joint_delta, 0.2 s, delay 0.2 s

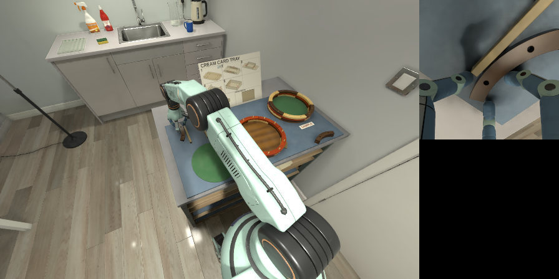R joints -11 64 48 -1 63 -93, 664 126 28, -1 0 -100, -23 97 0, 47, tips 0 -32 146, 27 15 146, -27 16 146. Torso joints 311. Base. Head -22 53. Camera 38 182 696, 56 -23 -80, -37 -93 0

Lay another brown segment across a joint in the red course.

R501502499500498499501t500500501i500501501m499501501 B500500500
